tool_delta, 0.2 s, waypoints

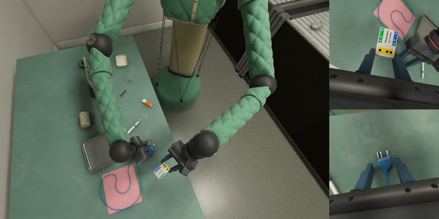R -55 805 187, 43 87 25, 50 0 -87, 48. L 35 698 94, -57 79 -22, -64 -26 72, 39. Camera 830, 3 89 45, 100 -3 0

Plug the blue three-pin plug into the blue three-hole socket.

R498499508500500498460 L500499499500500500490
